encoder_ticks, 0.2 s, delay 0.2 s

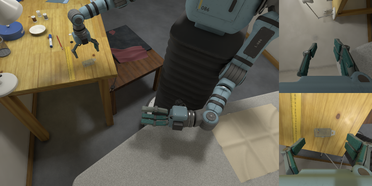R joints 6 59 59 59 -84 -88, 269 -586 90, -6 2 -100, -88 47 6, 115. L joints 29 -8 58 80 -63 -6, 527 -66 222, 37 -92 -7, 5 9 -99, 52. Torso joints 400. Camera 845 43 806, -54 -25 -80, -48 87 6
2121,2724,2723,2724,1091,1047,115,2378,1953,2705,2956,1327,1977,52,400

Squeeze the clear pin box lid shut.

2096,2776,2770,2787,1064,1074,115,2377,1952,2707,2954,1328,1978,52,400
